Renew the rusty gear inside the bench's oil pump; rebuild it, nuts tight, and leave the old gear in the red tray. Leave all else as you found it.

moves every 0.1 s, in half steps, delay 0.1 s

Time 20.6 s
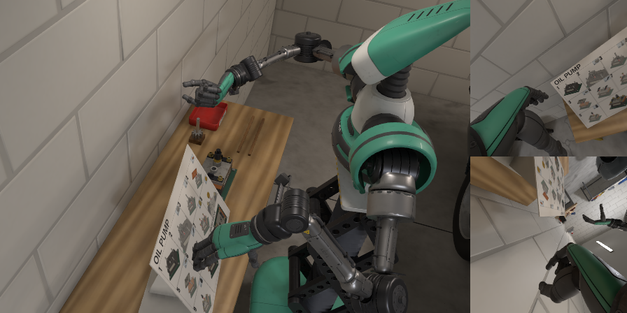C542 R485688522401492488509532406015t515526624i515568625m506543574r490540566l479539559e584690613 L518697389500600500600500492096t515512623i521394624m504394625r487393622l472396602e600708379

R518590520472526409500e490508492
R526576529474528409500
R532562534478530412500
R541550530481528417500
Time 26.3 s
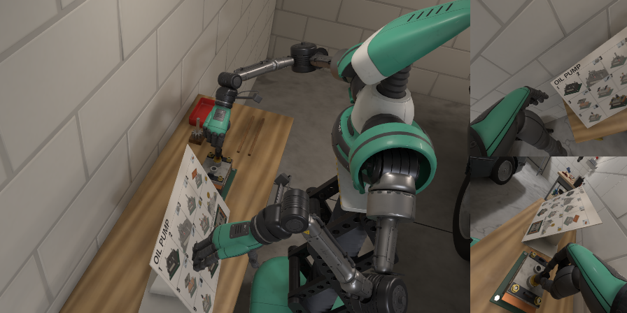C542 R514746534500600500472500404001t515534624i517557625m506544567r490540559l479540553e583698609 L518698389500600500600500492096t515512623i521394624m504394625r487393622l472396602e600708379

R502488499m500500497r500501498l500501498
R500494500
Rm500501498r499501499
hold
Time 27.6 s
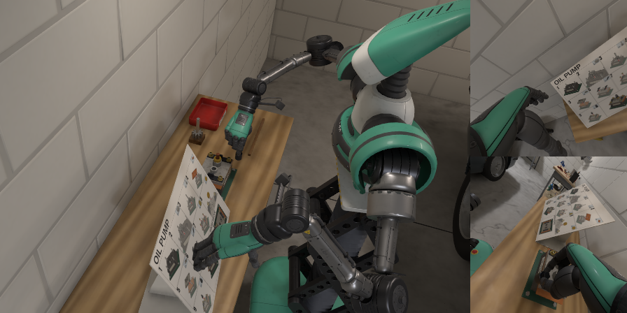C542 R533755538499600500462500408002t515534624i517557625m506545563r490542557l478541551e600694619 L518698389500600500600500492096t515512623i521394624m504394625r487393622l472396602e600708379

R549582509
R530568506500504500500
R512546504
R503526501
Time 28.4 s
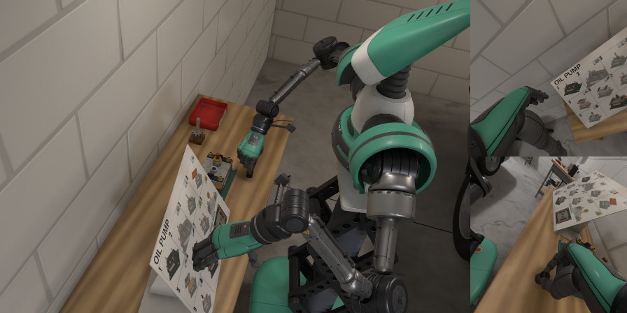C542 R544775540499600499457499410002t515534624i516557625m506545563r490542556l478541551e607696620 L518698389500600500600500492096t515512623i521394624m504394625r487393622l472396602e600708379

Rt500499500i501501500r500499500
Rt500498500i500502500
Rt500498500i500502500
Rt500494500i499506500m500500502r500500502l500499501
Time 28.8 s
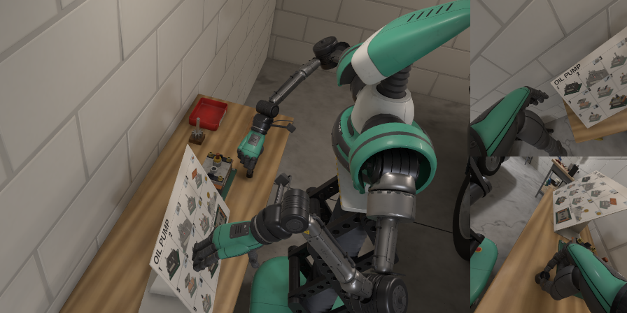C542 R544775540499600499457499410005t515532624i517560625m506545563r490542556l478541551e607696620 L518698389500600500600500492096t515512623i521394624m504394625r487393622l472396602e600708379

Ri499507500m500498504r500499504l501498503
Rm500499507l500498505
Ri499503500m500500504r500499506
Rm500500503l500500502
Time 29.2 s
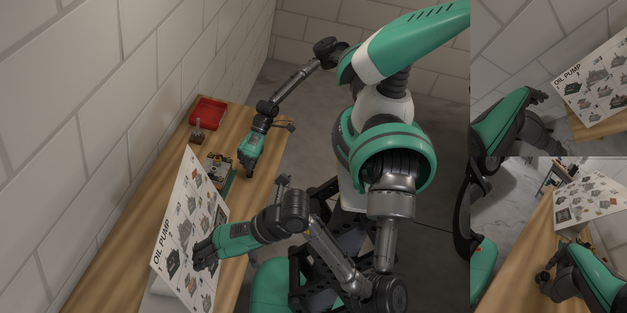C542 R544775540499600499457499410013t515526624i516567625m506543568r490541560l478539555e607697620 L518698389500600500600500492096t515512623i521394624m504394625r487393622l472396602e600708379

Rm500500502r500500504l501500502
Rr500500502
Rm500500502r500500502
Rm500500502l500500502
R500498500m500500502
R500484500m500500502
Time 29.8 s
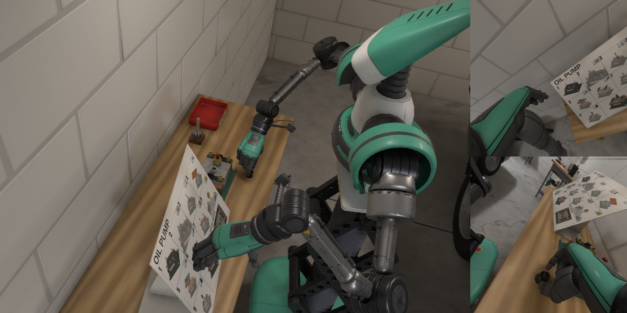C542 R544775540499600499457499410014t515526624i515568625m507543572r490540566l479539558e607697620 L518698389500600500600500492096t515512623i521394624m504394625r487393622l472396602e600708379

R497468499t500496500i500504500m500500502
R478448495500502500500t500495500i500505500m500501502
R457438492501504497500
R434428486501506497500e457500490
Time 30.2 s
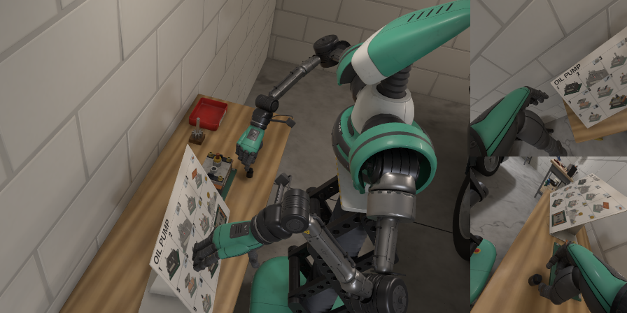C542 R542767540499600499456499410020t515522624i515571625m507543574r490540566l478539559e607695621 L518698389500600500600500492096t515512623i521394624m504394625r487393622l472396602e600708379

R420426483502506499500e443504482
R411422481502506499500e437506477
R411430481502508499500e435508470
R420464483
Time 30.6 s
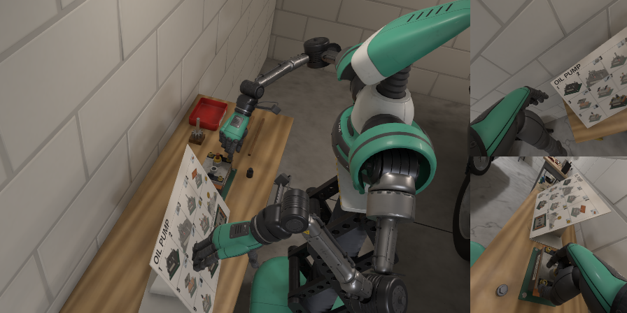C542 R525752537500600500452500412022t515521624i515573625m507544574r490540566l478539559e596696617 L518698389500600500600500492096t515512623i521394624m504394625r487393622l472396602e600708379

R434502486500506500500
R460522493
R482520498
R497512499
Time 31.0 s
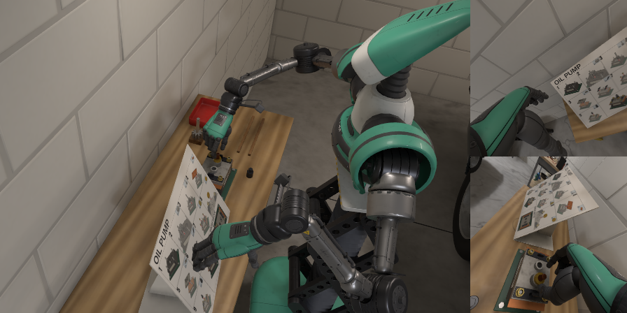C542 R513752534501600501449501414022t515521624i515573625m507544574r490540566l478539559e586699611 L518698389500600500600500492096t515512623i521394624m504394625r487393622l472396602e600708379

hold
hold
hold
R501510502
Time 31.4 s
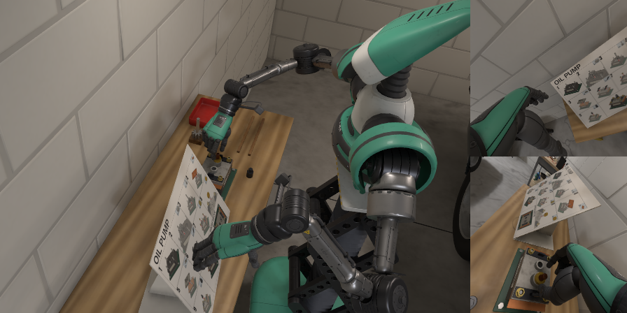C542 R513753534501600500449501414022t515521624i515573625m507544574r490540566l478539559e586699611 L518698389500600500600500492096t515512623i521394624m504394625r487393622l472396602e600708379

R501520502
R501524502
R500520500
R500516500
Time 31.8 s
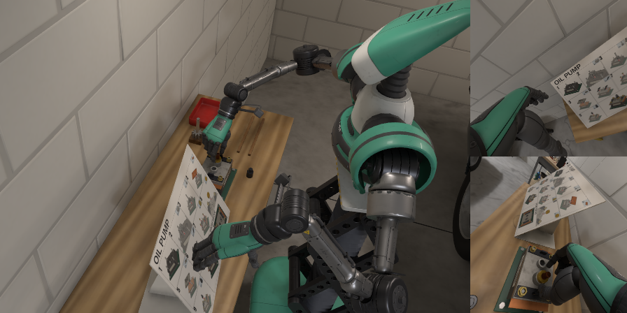C542 R513757534501600500449501414022t515521624i515573625m507544574r490540566l478539559e586700610 L518698389500600500600500492096t515512623i521394624m504394625r487393622l472396602e600708379

R500510500
hold
R500502500
Rt500502500i500498500
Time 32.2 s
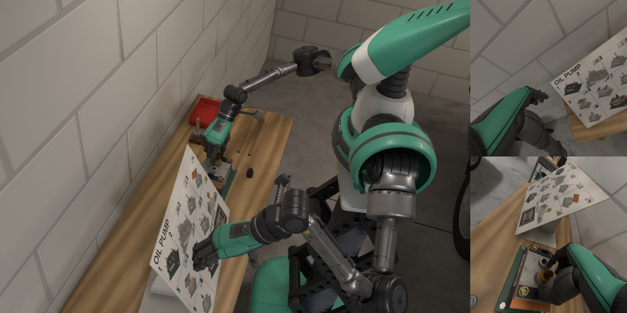C542 R513759534500600500449501414022t515521624i515573625m507544574r490540566l478539559e587701610 L518698389500600500600500492096t515512623i521394624m504394625r487393622l472396602e600708379

Rt500508500i500492500
Rt500501500i500499500
Rt500505499i500495499m500500499r500500499
Rt500502500i500497500m499500500r500500501
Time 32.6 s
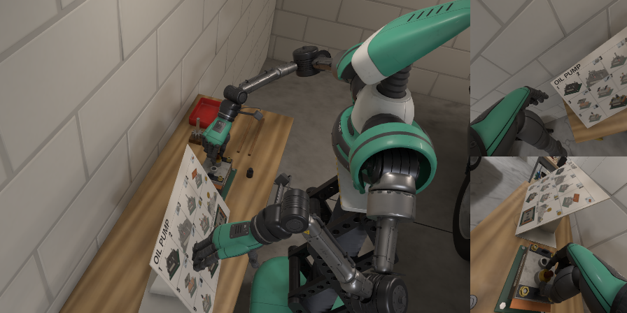C542 R513759534500600500449501414016t515525624i515569625m507544574r490540566l478539559e587701610 L518698389500600500600500492096t515512623i521394624m504394625r487393622l472396602e600708379

Rr500500501
Rt500499501i500497501r500500501
Rt500499500i500499500
Rt501505499i501494498m501500499r500500498
Rt501512498i501489497m501500497r500500497l501500497
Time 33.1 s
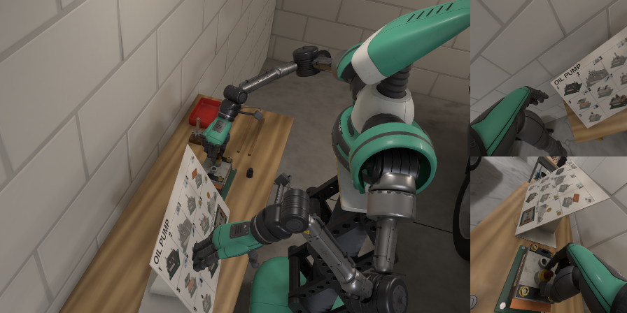C542 R513759534500600500449501414013t515526624i515565626m506544574r490540567l479539559e587701610 L518698389500600500600500492096t515512623i521394624m504394625r487393622l472396602e600708379

R500498500t501514497i502487496
R502490499m500500497r500500497
R502480499m500500497r500500497l500500498
R501466502t501511497m500500497l500500498
